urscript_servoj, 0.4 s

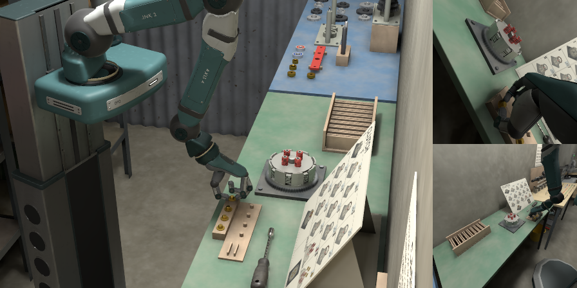R joints -21 64 138 -60 -19, 376 122 21, 12 -17 -98, 81 59 0, 6, tips 17 32 107, 19 61 108, 6 44 66. Torso joints 823. Base. Camera 1182 -1097 1041, -50 71 -50, 83 56 -2
servoj([-0.3598, 1.1170, 2.4088, -1.0548, -0.3371])
rq_move(239)
set_thumb([0.017, 0.032, 0.107])
set_index([0.019, 0.061, 0.108])
set_middle([0.006, 0.044, 0.066])
set_torso([0.823])
set_base([0.000, 0.000, 0.0000])

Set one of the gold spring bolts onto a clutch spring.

servoj([-0.3611, 1.1104, 2.4130, -1.0524, -0.3363])
rq_move(255)
set_thumb([0.018, 0.040, 0.103])
set_index([0.020, 0.052, 0.103])
set_middle([0.006, 0.044, 0.063])
set_base([0.000, 0.000, -0.0002])
